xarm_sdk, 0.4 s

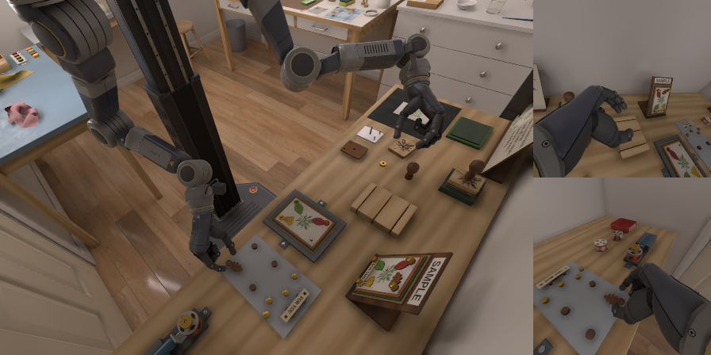R 413 -253 839, 55 16 -82, 27 -96 0, 19, tips 15 23 124, 15 70 125, 6 44 74, -10 41 66, -22 39 59. L 596 241 1000, 1 -80 -60, -100 -1 0, 40, tips 15 -20 124, 24 -74 126, 7 -75 126, -10 -40 66, -22 -39 60. Base. Camera 723 -316 1484, -50 39 -77, 71 70 -11
right.set_servo_cartesian([413.3, -253.1, 839.3, -180.0, -34.9, 15.7])
right.set_gripper_position(164)
right.move_thumb(14.9, 23.3, 124.0)
right.move_index(15.4, 70.0, 125.2)
right.move_middle(6.3, 43.6, 74.0)
right.move_ring(-9.6, 40.6, 65.7)
right.move_little(-21.7, 38.7, 59.5)
left.set_servo_cartesian([595.5, 241.3, 1000.2, -179.9, -53.0, -89.3])
left.set_gripper_position(353)
left.move_thumb(15.0, -19.7, 124.2)
left.move_index(23.8, -74.4, 125.6)
left.move_middle(6.8, -74.7, 125.8)
left.move_ring(-9.8, -40.0, 66.3)
left.move_little(-21.5, -38.7, 59.8)
base.move(0.0, 0.0, 0.0)

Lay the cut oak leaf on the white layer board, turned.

right.set_servo_cartesian([418.9, -250.6, 830.8, -179.9, -34.9, 15.7])
right.set_gripper_position(159)
right.move_thumb(15.0, 23.2, 123.9)
right.move_index(15.2, 69.7, 125.4)
right.move_middle(6.2, 43.6, 73.5)
right.move_little(-21.6, 38.6, 59.5)
left.set_servo_cartesian([595.6, 241.3, 1000.2, -179.9, -53.0, -89.3])
left.set_gripper_position(354)
left.move_thumb(15.1, -19.6, 124.2)
left.move_index(23.7, -74.5, 125.5)
left.move_ring(-9.9, -39.9, 66.2)
left.move_little(-21.2, -39.2, 59.5)
